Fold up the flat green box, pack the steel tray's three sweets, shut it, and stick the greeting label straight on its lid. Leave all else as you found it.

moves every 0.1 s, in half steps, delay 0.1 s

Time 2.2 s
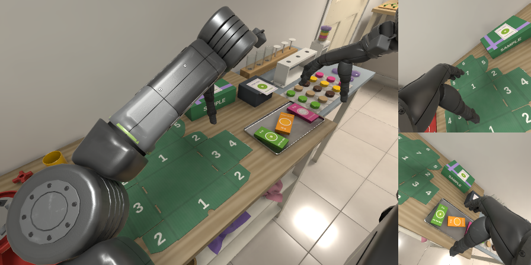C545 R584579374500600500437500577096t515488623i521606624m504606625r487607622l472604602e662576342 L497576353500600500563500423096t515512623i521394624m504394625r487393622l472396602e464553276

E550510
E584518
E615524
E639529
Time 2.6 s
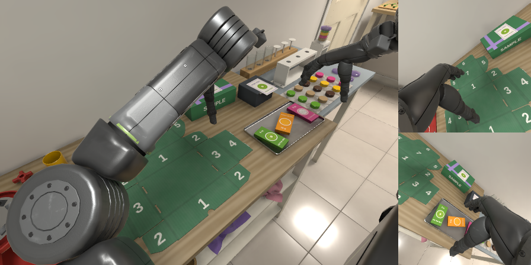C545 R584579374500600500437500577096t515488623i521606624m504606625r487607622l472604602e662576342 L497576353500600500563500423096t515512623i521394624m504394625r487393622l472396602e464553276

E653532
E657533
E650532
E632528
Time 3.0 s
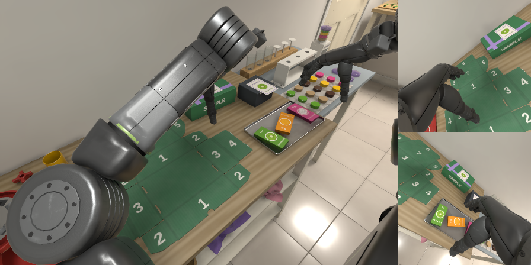C545 R584579374500600500437500577096t515488623i521606624m504606625r487607622l472604602e662576342 L497576353500600500563500423096t515512623i521394624m504394625r487393622l472396602e464553276

E604522
E569515
hold
hold
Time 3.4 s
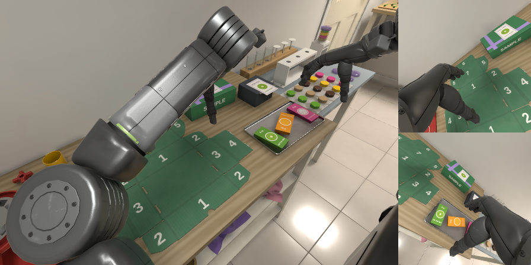C545 R584579374500600500437500577096t515488623i521606624m504606625r487607622l472604602e662576342 L497576353500600500563500423096t515512623i521394624m504394625r487393622l472396602e464553276

hold
hold
hold
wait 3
L503500497500500497500
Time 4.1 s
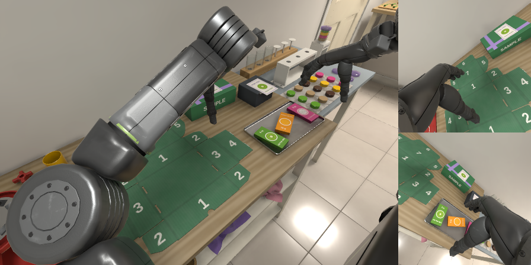C545 R584579374500600500437500577096t515488623i521606624m504606625r487607622l472604602e662576342 L497576353500600500563500423096t515512623i521394624m504394625r487393622l472396602e464553276

L505504497499500494500
L511508496498500490500e500502500
L517512496497502485500e498500499
L521514497498502480500e497504500
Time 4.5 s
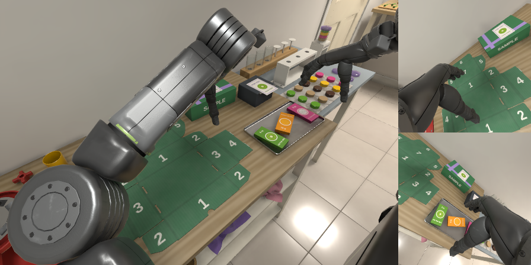C545 R584579374500600500437500577096t515488623i521606624m504606625r487607622l472604602e662575342 L499577353504600499563497423096t515512623i521394624m504394625r487393622l472396602e463554277

L525516495496500476500e497510503
L532518493494500472500e497512503
L536520491491500467500e496512502
L542518490492500462500e492512501
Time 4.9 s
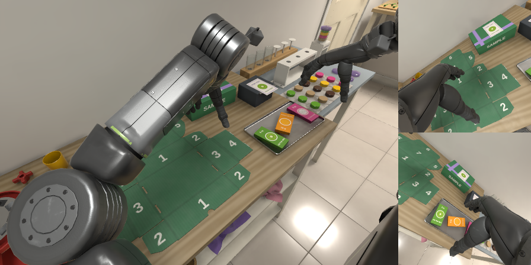C545 R584579374500600500437500577096t515488623i521606624m504606625r487607622l472604602e662576342 L506581352522597495561482423096t515512623i521394624m504394625r487393622l472396602e462555276

L547516487490498458500e491512498
L551514485488496454500e491512498
L555506483485494449500e491516498
L558500483483492445500e493518502
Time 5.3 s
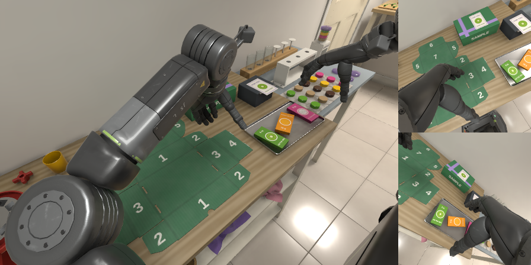C545 R584579374500600500437500577096t515488623i521606624m504606625r487607622l472604602e662576342 L515584350547588489554462425096t515512623i521394624m504394625r487393622l472396602e461558276

L561492483480490442500e491518498
L559486481477486440500e492522501
L558472483475484436500e488522495
L554462485471482432500e488522495
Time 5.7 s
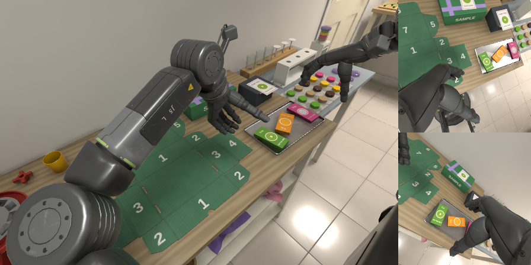C545 R584579374500600500437500577096t515488623i521606624m504606625r487607622l472604602e662576342 L531581346581556484536430438096t515512623i521394624m504394625r487393622l472396602e458561275

L546450488466480428500e488524495
L536442494462478427500e488524495
L526434500457478426500e490526497
L514428509451476424500e490528497
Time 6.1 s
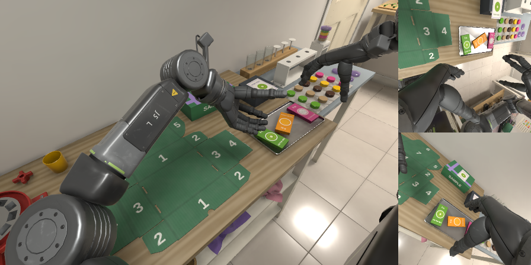C545 R584579374500600500437500577096t515488623i521606624m504606625r487607622l472604602e662576342 L540569345599506490502408461096t515512623i521394624m504394625r487393622l472396602e456566274

L499424517447476423500e488530493
L482424524443476422500e488530493
L470428533439476424500e488524490
L468440539436474429500e487510487
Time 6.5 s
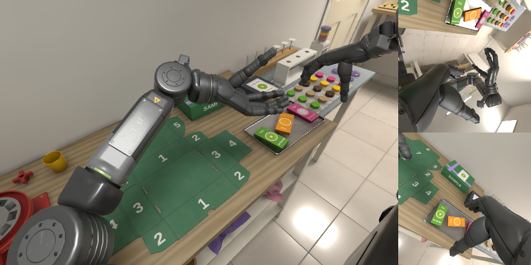C545 R584579374500600500437500577096t515488623i521606624m504606625r487607622l472604602e662576342 L539552351587454515454411494096t515512623i521394624m504394625r487393622l472396602e453572273

L467452546434472433500e489500488
L465458552437474435500e494496492
L455466561438476436500e498496496
L447476568440476438500e503496503
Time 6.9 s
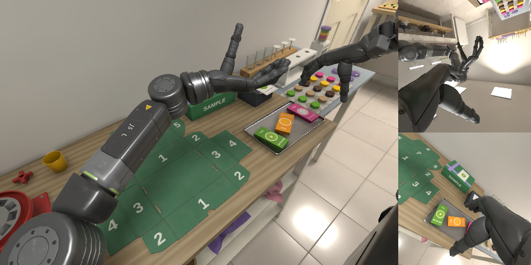C545 R584579374500600500437500577096t515488623i521606624m504606625r487607622l472604602e662576342 L531542363553436555418445516096t515512623i521394624m504394625r487393622l472396602e451573270

L441492568437476438500e502496501
L440512567435476441500e502498501
L438530563431476443500e500500500
L442548558429478444500e502498501
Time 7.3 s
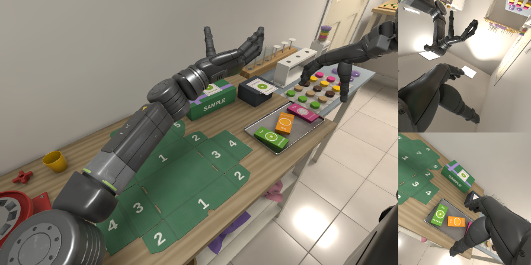C545 R584579374500600500437500577096t515488623i521606624m504606625r487607622l472604602e662576342 L517543379516454587401492514096t515512623i521394624m504394625r487393622l472396602e451572270

L446562549429480444500e502496501
L453566539432482447500e503496503
L456570528432484447500e502500501
L463572519434486448500e503502503
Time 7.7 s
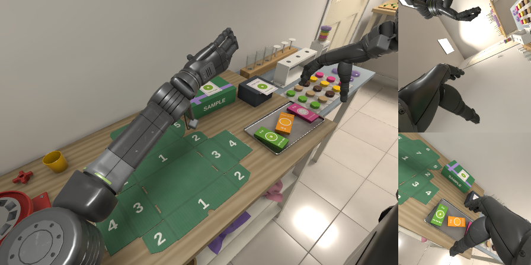C545 R584579374500600500437500577096t515488623i521606624m504606625r487607622l472604602e662576342 L506557390494501600406533494096t515512623i521394624m504394625r487393622l472396602e451571270

L474574510435488449500e502502501
L484574500436490452500e503502503
L467572486440488463500
L442570470441486480500
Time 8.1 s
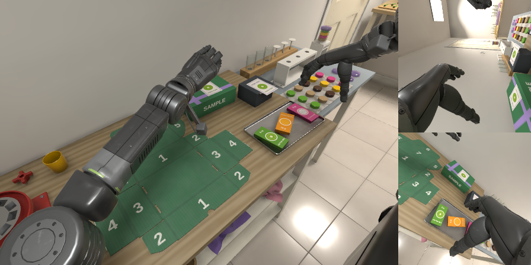C545 R584579374500600500437500577096t515488623i521606624m504606625r487607622l472604602e662575342 L501575391494547588423554466096t515512623i521394624m504394625r487393622l472396602e452571271

L423566455445488491500e478508474
L428562443447490495500e478512474
L437560435448494494500
L446550430453496495500
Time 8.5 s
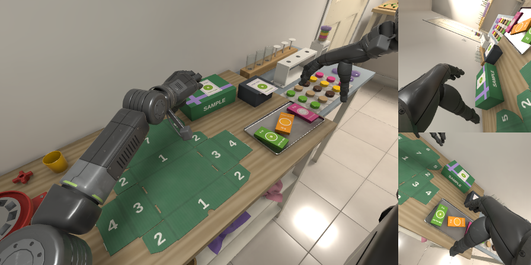C545 R584579374500600500437500577096t515488623i521606624m504606625r487607622l472604602e662576342 L488589383493574567430544444096t515512623i521394624m504394625r487393622l472396602e448573266

L449540427456498497500
L452534427460500498500e483506473
L453528428463502498500e485512477
L458526429466502498500e485510474
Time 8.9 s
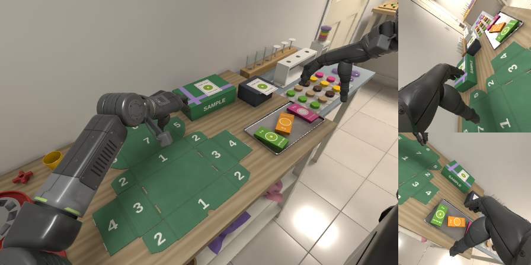C545 R584579374500600500437500577096t515488623i521606624m504606625r487607622l472604602e661576342 L478599368494591540432526431096t515512623i521394624m504394625r487393622l472396602e443573260

L465520430467504499500e488504480
L468512432472504500500e488504477
L473510439476504498500
L477510443478504498500
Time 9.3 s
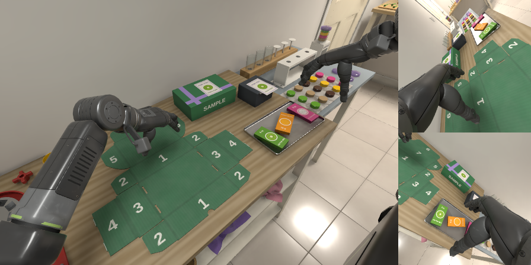C545 R584579374500600500437500577096t515488623i521606624m504606625r487607622l472604602e662576342 L470604353496598519430511429096t515512623i521394624m504394625r487393622l472396602e440575254

L479504449480506496500
L483502455483506499500
L486502463486504499500
L490500468488502498500
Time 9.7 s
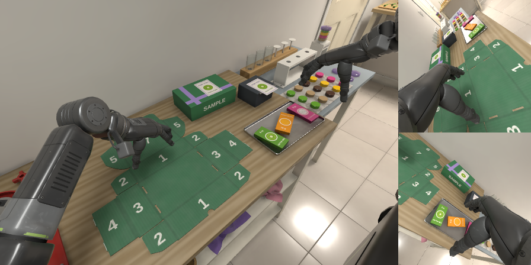C545 R584579374500600500437500577096t515488623i521606624m504606625r487607622l472604602e662576342 L466605342498600505428502431096t515512623i521394624m504394625r487393622l472396602e439575251

L492498475491502498500e498508496
L496498483
hold
hold
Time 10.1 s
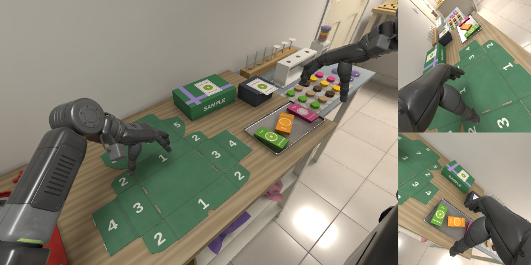C545 R584579374500600500437500577096t515488623i521606624m504606625r487607622l472604602e661576342 L464606337499600499427499432096t515512623i521394624m504394625r487393622l472396602e438576249

hold
hold
L498498496
L498496493
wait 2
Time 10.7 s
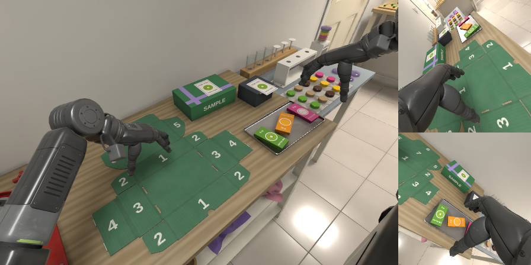C545 R584579374500600500437500577096t515488623i521606624m504606625r487607622l472604602e661576342 L464606337499600499427498432096t515512623i521394624m504394625r487393622l472396602e438576249

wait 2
R498500499
R494502498497502503500
R488508498495502506500
R483514499492504509500
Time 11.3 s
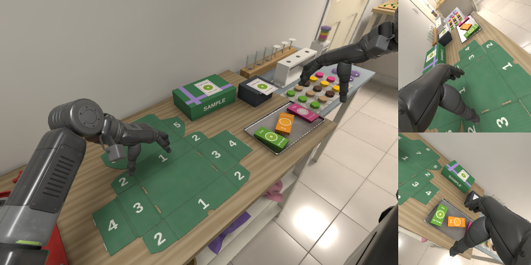C545 R583579374499600499437500578096t515488623i521606624m504606625r487607622l472604602e661576342 L464606337499600499427498432096t515512623i521394624m504394625r487393622l472396602e438576249

R476522501490504510500e485532521
R467526499487506513500e481538520
R456526497486506514500e473540527
R444530493483504514500e467544530
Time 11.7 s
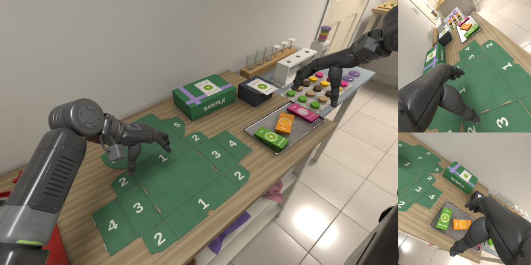C545 R578584374492599492439501579096t515488623i521606624m504606625r487607622l472604602e658582346 L464606337499600499427498432096t515512623i521394624m504394625r487393622l472396602e438576249

R431530490482502516500e455544536
R419530482482502516500e444544539
R407526475482500516500e433540543 L500498497
R397520464483498512500e426530545
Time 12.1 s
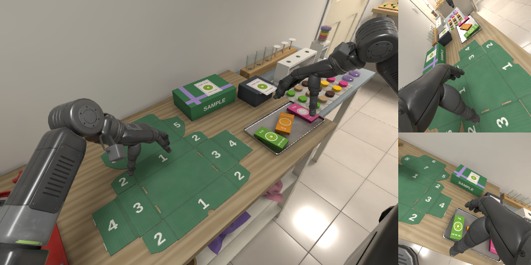C545 R564590372481596480441505580096t515488623i521606624m504606625r487607622l472604602e649591353 L464606337499600499427498432096t515512623i521394624m504394625r487393622l472396602e438576249

R389516452484496510500e412520547
R382512439486494507500e402510546 L500498497500500500500
R381508428489492504500e399498544
R381502418493490502500e393482539
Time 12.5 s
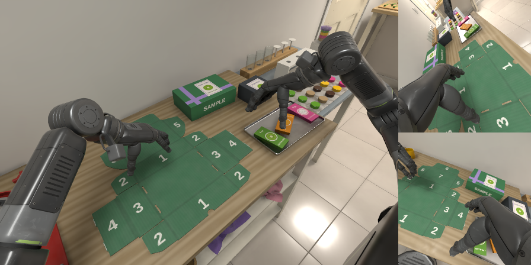C545 R542594363475591468438511578096t515488623i521606624m504606625r487607622l472604602e632596363 L464606337499600499427498432096t515512623i521394624m504394625r487393622l472396602e438576249

R386502409497490500500e388470532
R394502399504490498500e386458525
R406504397509490495500e385446517
R418508399512492495500e391434506
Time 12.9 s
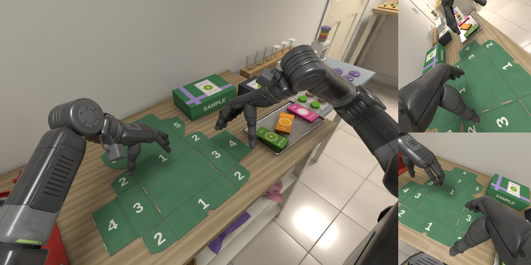C545 R519595346478591464433513573096t515488623i521606624m504606625r487607622l472604602e609590369 L464606337499600499427498432096t515512623i521394624m504394625r487393622l472396602e438576249

R431514404516494493500e399428497
R443518412519494492500e405420486
R456522422522496492500e413422480
R465526435524498493500e424422473
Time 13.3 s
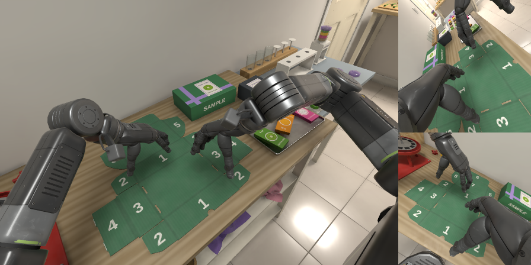C545 R505598328484595472430509571096t515488623i521606624m504606625r487607622l472604602e587575369 L464606337499600499427498432096t515512623i521394624m504394625r487393622l472396602e438576249

R474528447525500495500e430424466
R481524461525502498500e441430464
R487524471525502498500e448438462
R491522482523502498500e461444465
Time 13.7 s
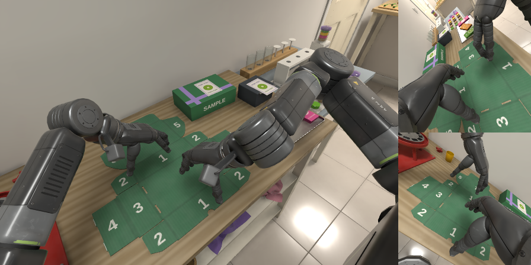C545 R497604316489599491430499571096t515488623i521606624m504606625r487607622l472604602e572560363 L464606337499600499427498432096t515512623i521394624m504394625r487393622l472396602e438576249

R495516491521502499500e468450466 L503494500
R498514493517502498500e473462470
R500510497513502500500e481472476
R500504500510502500500e489480485
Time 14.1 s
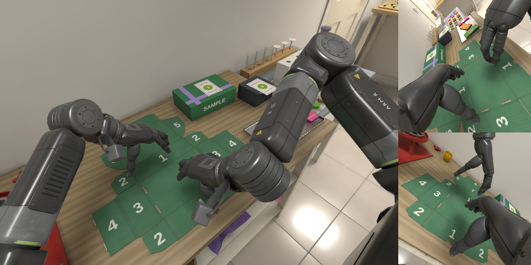C545 R496609314491599506431489571096t515488623i521606624m504606625r487607622l472604602e565550356 L464606337499600499427498432096t515512623i521394624m504394625r487393622l472396602e438576249

R502502501
hold
hold
hold
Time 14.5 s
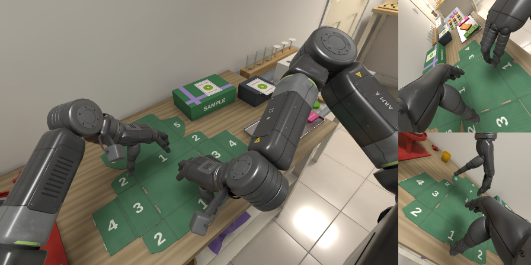C545 R495610314490599510431486571096t515488623i521606624m504606625r487607622l472604602e563547354 L464606337499600499427498432096t515512623i521394624m504394625r487393622l472396602e438576249

hold
hold
R505496497
hold
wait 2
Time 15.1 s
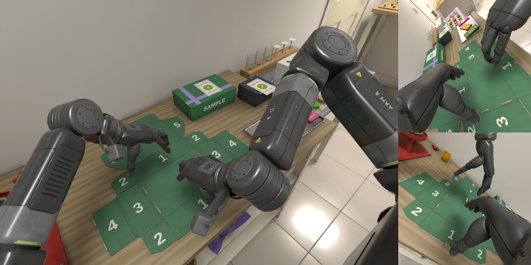C545 R496609314491599510431486571096t515488623i521606624m504606625r487607622l472604602e563547354 L464606337499600499427498432096t515512623i521394624m504394625r487393622l472396602e438576249

hold
Ri499500500m500490500r500497501
Ri497500500m500466493r500476499l501488505
Ri495500500m501445471r501442481l505457504
Ri495500500m502451457r502440455l507438480
Rm502474462r502463451l505451456
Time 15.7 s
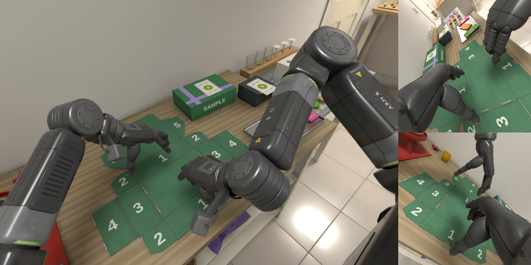C545 R496609314490599510431486571085t515488623i518605624m505570616r487577620l474587608e563547354 L464606337499600499427498432096t515512623i521394624m504394625r487393622l472396602e438576249

Rm501492480r501489468l503478458
Rm500498493r501499489l501498478
Rm500500495l500501492
Rm500500496r501500498
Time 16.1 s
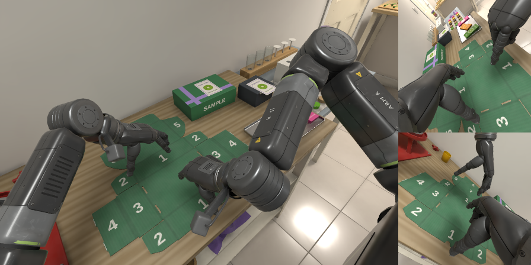C545 R496609314490599510431486571071t515488623i515605624m506543578r490539571l479538563e563547354 L464606337499600499427498432096t515512623i521394624m504394625r487393622l472396602e438576249

Rr500501495l500500497
Rr500501496 Li499500500m500508500r500502501
Li497500500m500530494r500525500l501510505
Li495500500m501553474r501555484l504540505
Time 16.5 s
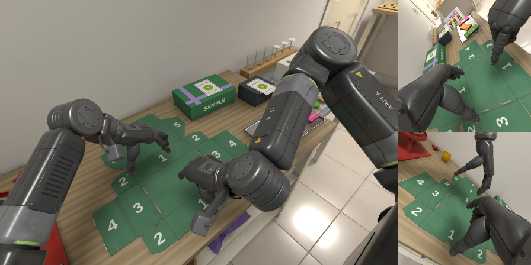C545 R496609314490599510431486571072t515488623i515605624m506543575r490540566l479539560e563547354 L464606337499600499427498432096t515512623i521394624m504399625r487395622l472396602e438576249

Li495500500m502551453r502559458l507562483
Lm502530457r502538446l506551456
Lr502512463l503524456
Ll500502474
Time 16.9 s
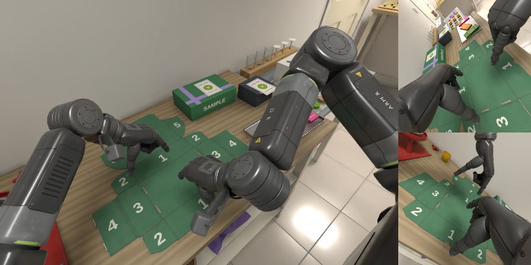C545 R496609314490599510431486571072t515488623i515605624m506543575r490540566l479539559e563547354 L464606337499600499427498432072t515512623i515395624m506455582r489459583l478459587e438576249

Lm500500498r500499497l500500494
Lr500500498l501500498
Ll501500498
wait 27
R503530500t500501500i500496501 L501542498499500502500t500499500i500503501
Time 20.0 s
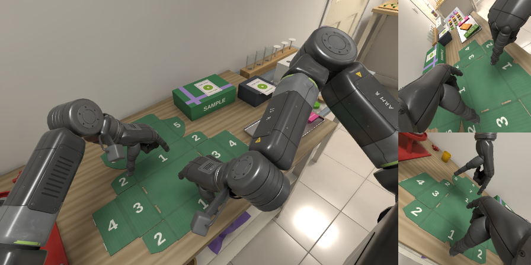C545 R496609314490599510431486571072t515488623i515605624m506543575r490540566l479539559e563547354 L464606337499600499427498432072t515512623i515395624m506457574r490460566l479461560e438576249

R503560500t500506502i500488502 L500588500t500496501
R501580498500498500500t500512501i500483497e475542505 L498616499497500503500i500503501e496552492
R500578500t500514501i500486495e476540504 L498608499e498546493
R503578500t500511498i500489488e476544504 L501590498499500502500e501540496
